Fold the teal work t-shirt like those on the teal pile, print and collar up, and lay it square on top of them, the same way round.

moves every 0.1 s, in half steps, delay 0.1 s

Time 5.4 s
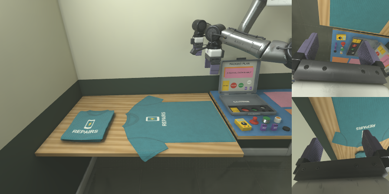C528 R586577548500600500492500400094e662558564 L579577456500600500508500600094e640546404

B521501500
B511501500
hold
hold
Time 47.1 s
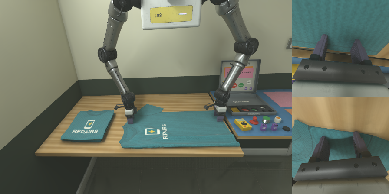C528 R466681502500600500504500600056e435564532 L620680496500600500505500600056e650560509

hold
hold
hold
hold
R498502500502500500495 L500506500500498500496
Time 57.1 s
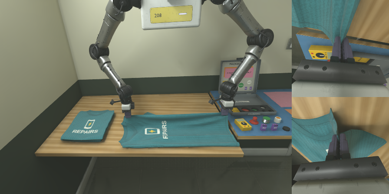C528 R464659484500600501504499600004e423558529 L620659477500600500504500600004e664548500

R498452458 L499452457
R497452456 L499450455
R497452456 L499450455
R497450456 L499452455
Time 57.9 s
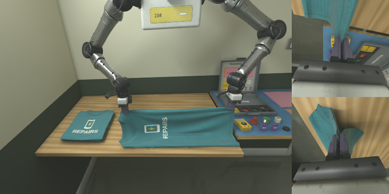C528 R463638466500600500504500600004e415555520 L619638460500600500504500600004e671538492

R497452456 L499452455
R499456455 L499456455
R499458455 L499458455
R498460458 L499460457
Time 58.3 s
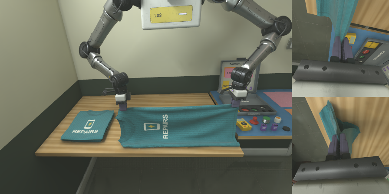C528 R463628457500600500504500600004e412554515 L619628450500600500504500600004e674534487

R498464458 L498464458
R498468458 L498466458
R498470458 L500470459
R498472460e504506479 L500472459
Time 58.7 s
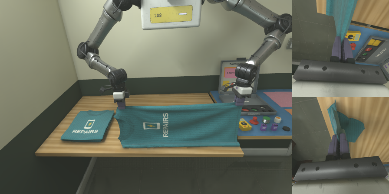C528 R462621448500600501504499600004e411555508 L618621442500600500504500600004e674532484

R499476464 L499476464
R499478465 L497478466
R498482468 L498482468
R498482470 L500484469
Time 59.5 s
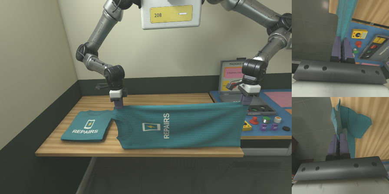C528 R462612435500600501504499600004e412557499 L618612428500600500504500600004e673532478

R500500500
hold
hold
hold
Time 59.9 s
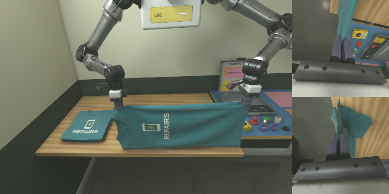C528 R462612434500600501504499600004e413557499 L618612428500600500504500600004e673532477

hold
hold
hold
hold
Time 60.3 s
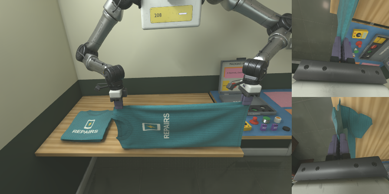C528 R462612434500600501504499600004e413557499 L618612428500600500504500600004e673532477

hold
hold
hold
hold
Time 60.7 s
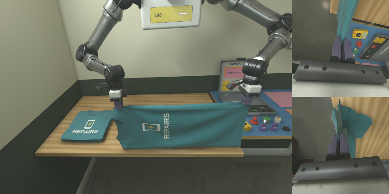C528 R462612434500600501504499600004e413557499 L618612428500600500504500600004e673532477

hold
hold
hold
R501506504498500500500 L501506504498500500500
R500512508 L502512508
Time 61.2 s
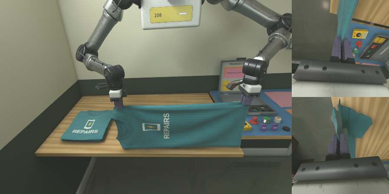C528 R462612434500600500504500600004e413557499 L618612428500600500504500600004e673532477

R501518514496500499500 L501518514498500500500
R499520515 L500520512496500499500
R499520515496500501500 L501522514494500499500
R499522516496500501500 L502522518
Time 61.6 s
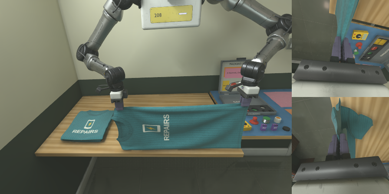C528 R462616437500600498504502600004e413557501 L618616430500600498504502600004e673533479

R502524518494500501500 L500524520496500501500
R502526520494500501500 L500526520494500501500
R500528522494500499500 L500528522494500499500
R501530524494500499500 L503528524494500499500
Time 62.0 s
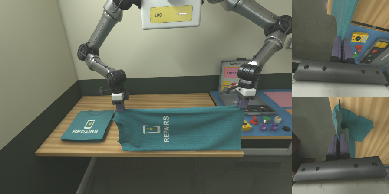C528 R462621440499600494504506600004e413557505 L618621434499600494504506600004e673534482

R499530527494500501500 L501530526494500501500
R502532528494500501500 L502532528492500502500
R502532530492500500500 L502532528492500500500
R500534533492500500500 L500534531492500500500
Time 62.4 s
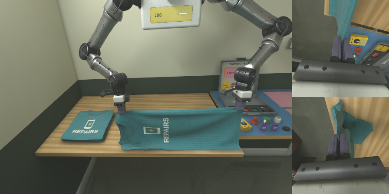C528 R462627446499599490504510599004e413556510 L619627440499599489504511599004e673535485

R500534533492500500500 L500536533492500500500
R500536533492500502500 L503536534492500500500
R501536536492500502500 L501536536492500500500
R501536536492500500500e514502538 L501536536492500500500
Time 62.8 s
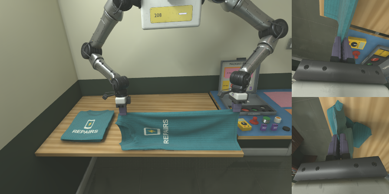C528 R462635453499599484504516599004e415556517 L619635446499599484504516599004e671538490

R501536536492500500500 L501536536492500502500
R502538538492500500500 L504538538492500500500
R502538538492500502500 L504538538492500500500
R500538539492500502500 L500538539492500500500
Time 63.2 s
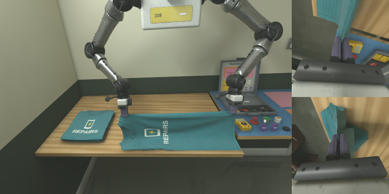C528 R463642460499598478504522598004e418556524 L619643454499598478504522597004e670541496

R502538538492500500500 L501538536492500500500
R502538538492500500500 L501538536492500500500
R501538536492500502500 L503538536492500500500
R501538536492500502500 L503538536492500502500
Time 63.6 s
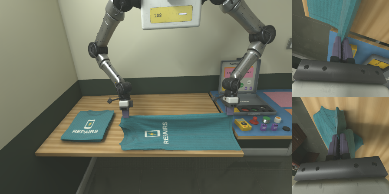C528 R463650468499596473504527596004e421557530 L619651462499596472504528596004e666545503

R501538535490500500500 L501538536492500502500
R499538535490500500500 L501538536492500500500
R501538536492500500500 L501538536492498500500
R501536535492500502500 L503536534490500500500
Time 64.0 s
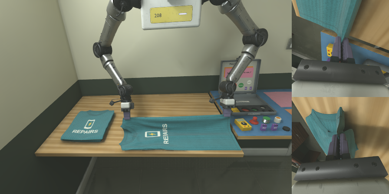C528 R463659476499594467504533594004e427558536 L620659469498594467504533594004e662549510

R500534533492500502500 L502534532492500500500
R501534535492500502500 L500534533492500500500
R500532531494500499500 L500532531
R500530531494500501500 L500530533494500499500
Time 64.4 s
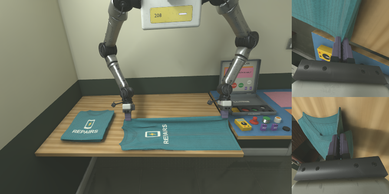C528 R464666482498592462504538592004e435559542 L620666476498592461504539592004e655553519

R500528531496500501500 L502526528
R502526530496500501500 L502526530496500501500
R502522528 L504524528
R501520526 L502522528
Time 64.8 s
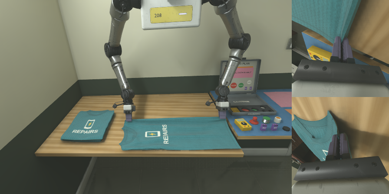C528 R464672489498591459504541591004e443560546 L620672482498591459504541591004e648556526

R501520526 L501518524
R500518522 L500516522
R502516522 L502516522
R502512520 L498514523
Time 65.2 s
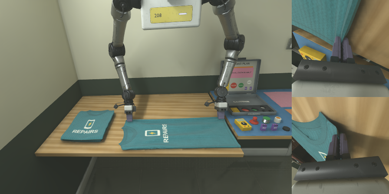C528 R464675494498591459503541591004e449561548 L620676487498591459504541591004e642558530

R500510518 L500512518
R501510516 L499508516
R500506512 L500506510
L501502504
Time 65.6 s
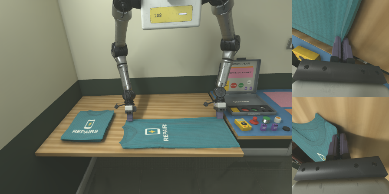C528 R465678497498591459503541591004e453562550 L620678491498591459504541591004e638559534

hold
hold
hold
R500498500500500500506 L498498500500500498506
R502496500500500500516 L498496500500500500516
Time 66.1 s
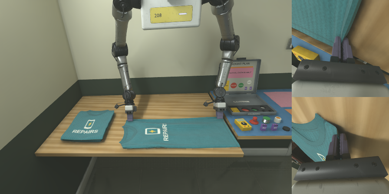C528 R464678498498591459503541591004e454562550 L620678491498591459504541591004e637559534

R502494502 L498494502
R502494500500500500522 L500494502500500500522
R500494500 L500494502
R500492500500500500516 L498492502500500500510
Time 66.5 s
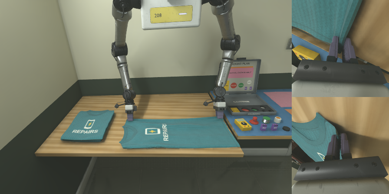C528 R465677498498591459504541591012e453561551 L620677491498591459504541591018e638558534

R501486506 L499486504
R500478508502500500500 L500478508502500500500
R498468511506500499500 L502468510506500499500
R500458508510500500506 L500458508510500500506
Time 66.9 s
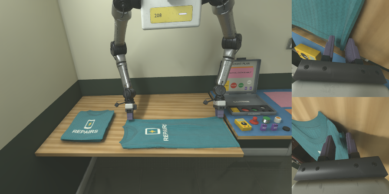C528 R465674499498591459504541591028e451559552 L620674492498591459504541591028e641556535

R500448502514500499500 L500448502515500501500
R502444498518500498500 L500444498518500500500
R500462498514500499500 L501462496514500499500
R502484498 L500484498
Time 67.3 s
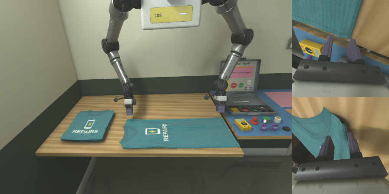C528 R465664500498595468504532595034e436553551 L620664493499595468504532595034e654548528

hold
hold
hold
hold
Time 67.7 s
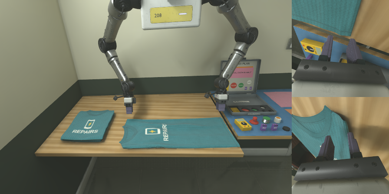C528 R465662499499596471504529596034e433552550 L620662493499596471504529596034e657547526

R502488491504496499503 L493488497504496501504
R506474478510494500509 L486474493510492500510
R509462463515490501500 L481462488515490501500
R512456461516488501515 L477456488516490501516
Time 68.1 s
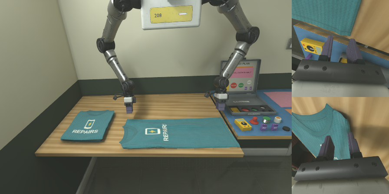C528 R465659498499597474502526597035e430552548 L619659492499597474502526596034e659546524

R514450460521486502500 L476450491521488502500
R514446458521486502506 L473448489521486502506
R514448456520486500500 L475448487521486502500
R512452461520488500504 L475450489518488500504
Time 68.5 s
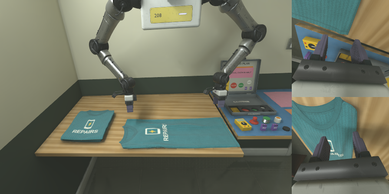C528 R468649489500599487493513599056e421552538 L614649490500599487493513599056e664543518

R509458465516490501500 L478458490516490501500
R509466472513492502500 L482468491515492501500
R505482487508494500500 L489482498
L496492499
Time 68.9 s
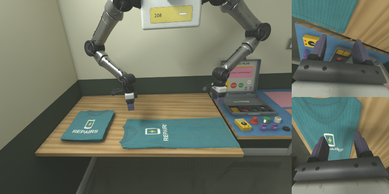C528 R470640482500600499485501599060e417553529 L609641488500600499485501599060e666541514

R500500502
R500500500
hold
hold
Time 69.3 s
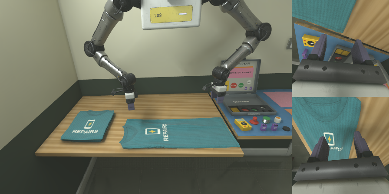C528 R471639481500600500484500599060e416553528 L609639488500600500485500599060e667541514

R500500498
hold
hold
hold
R513504491500494500500 L488504500500492500500
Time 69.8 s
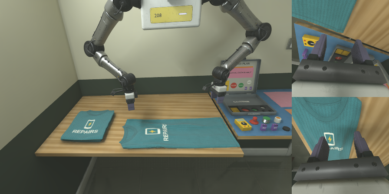C528 R471639481500600500484500599060e416553528 L609640488500600500485500599060e667541514

R525506483500486500500 L476506501500484500500
R536508474500480500500 L468508502500480500500
R540510476500478500503 L464510503500478500503e474526513
R545512472500476500500 L458512502500476500500
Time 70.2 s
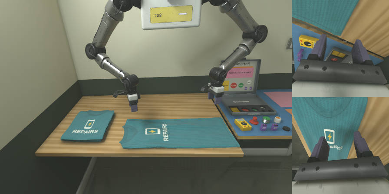C528 R476641477500600500474500597060e419557525 L604641488500600500474500597060e664544516

R549512468500472500504 L456512503500474500504
R552512465500470500500 L450512504500470500500
R556512462500468500500 L448512504500468500500
R558514462500468500500e545536458 L444514503500468500500
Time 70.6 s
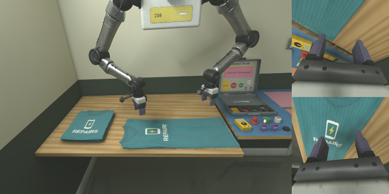C528 R486643471500600500455500589064e425564517 L594643489500600500455500589064e656551520

R561514459500466500503 L442514504500466500503
R565516458500464500500 L440514504500464500500
R565516456500464500500 L440516504500464500500
R567516456500464500500 L437516503500462500500
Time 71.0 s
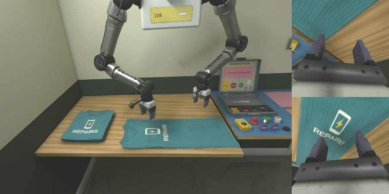C528 R499647462500600500434500576067e435571507 L582646490500600500435500576067e644558527

R567514456500462500503 L438516505500462500503
R567514456500462498500 L438514505500462500500
R567514456500464498500 L438516505500464500500
R565516458500464500500 L439514502500464500500
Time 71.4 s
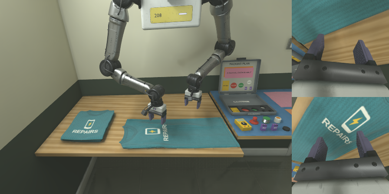C528 R512650453500600500417500555070e445576495 L570650491500600500417500555070e629564533

R563514459500466500503 L440514504500466500503
R561514459500466500500 L444514503500466500500
R558514462500468500500 L446514505500468500500
R554512465500470500500 L450512504500470500500
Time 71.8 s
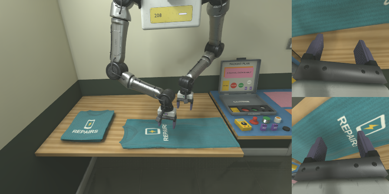C528 R525653445499600500406499533073e457578483 L557653491500600500406500533073e614567537

R551510467500472498500 L454512503500472500500
R547510468500474498500 L456510503500474500500
R541510471500476500503 L460510502500476500503
R538508476500480500500 L466508503500480500500
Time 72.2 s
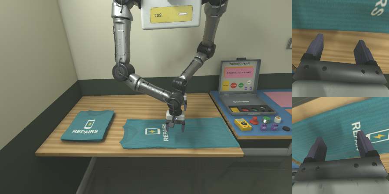C528 R535655438500600500401500514073e467578473 L548655492500600501401500514073e601568540

R531506480500484500500 L472506502500484500500
R518504488500490500500 L482504502500490500500
R507502494 L492502502
hold
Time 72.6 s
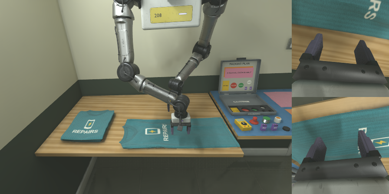C528 R541657434500600500400500504076e475576468 L543657492500600501400500504076e594568540

hold
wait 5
R500500502
hold
hold
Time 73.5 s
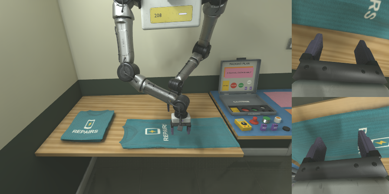C528 R541657434500600500400500504076e475576468 L543656493500600501400500504076e594568541

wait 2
R500510500e501512506 L500510500e504512497
R500526500e501528506 L500526500e504528497
R500542502e501542504 L502542500e502542498
R500550500e502544500 L500550500e500546498
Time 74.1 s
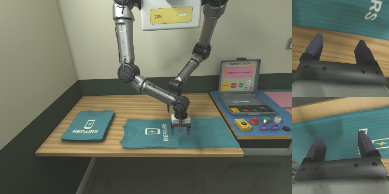C528 R541659435500600500400500504076e475579469 L543659492500600500400500504076e594571540

R500550500e502544500 L500550500e500546498
R500542498e498544500 L500542500e500544502
R500526500e494536501 L500526500e503534504
hold
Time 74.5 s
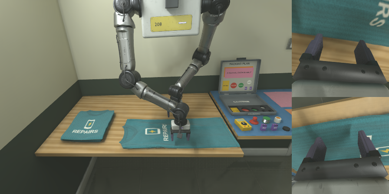C528 R541669434500600500400500504076e475588469 L543669493500600500400500504076e594580540

hold
hold
hold
hold
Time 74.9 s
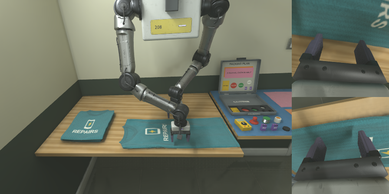C528 R541670435500600500400500504076e475590469 L543670493500600501400500504076e595582540

R500510498 L500512500
R500522498 L500522500498500500500
R502526498 L500528498
R502526500 L500526498
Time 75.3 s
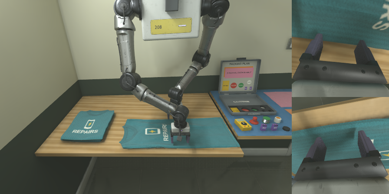C528 R541672434500600500400500504076e476590469 L543672493500600500400500504076e594583539

R502526498 L500526498
R500526498 L500526500
R500520500 L500522500
R500514500 L500516500
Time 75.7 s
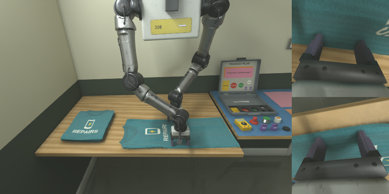C528 R541678434500600500400500504076e480590469 L543678492500600500400500504076e593584537

R500510500 L500510500
R500508500 L500506500500498500500
hold
L500504502
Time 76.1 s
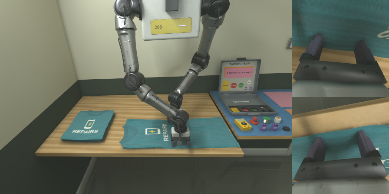C528 R541680434500600500400500504076e481590468 L543680492500600500400500504076e592585536

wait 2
R498504500500500500490 L500504500500500500490
R498504500500500500490 L500504500500500500490
R498504500500500500490 L500504502500500500490
hold
L502506502
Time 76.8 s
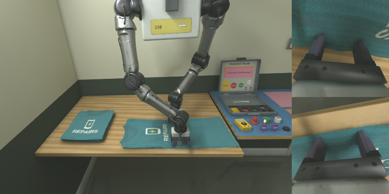C528 R541680434500600500400500504075e481590468 L543680492500600499400500504067e592585536

hold
R498504500500500500493 L502504502500500500492
hold
hold
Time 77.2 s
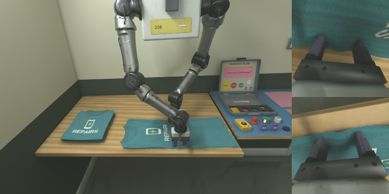C528 R541680434500600500400500504065e481590468 L543680492500600499400500504066e592585536

hold
hold
hold
R498504502500500500490 L500504502502500500492
R498504502500500500490
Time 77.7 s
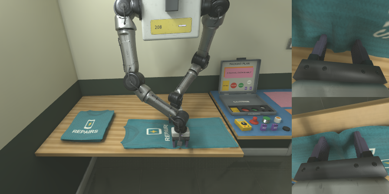C528 R541680434500600500400500504060e481590468 L543680492500600499400500504059e592585536

hold
hold
R498504500500500500493 L502506502500500500492
hold
